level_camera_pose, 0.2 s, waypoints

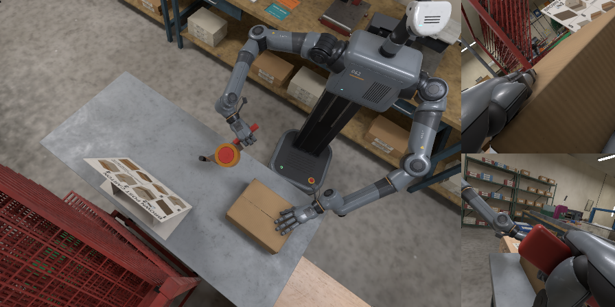R 182 1108 572, 56 80 -21, 23 -39 -89, 24, tips 17 -7 123, 24 34 75, 6 32 75, -12 29 72. L 351 1247 242, -38 90 -21, 79 43 43, 27, tips 53 -104 74, 33 -142 97, 6 -153 102, -22 -144 97. Base. Camera 1299, 6 91 42, 100 -7 0
R546777393556580479523461411024t500500500i500500500m500500500r500500500 L588812310462590479579543543027t500500500i500500500m500500500r500500500 B500500500

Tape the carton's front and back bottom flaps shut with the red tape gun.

R543773389559577476513462409024i500501497m500502497r500501496 L588814311465592481581540544012t500500501i499505505m499508508r500502502
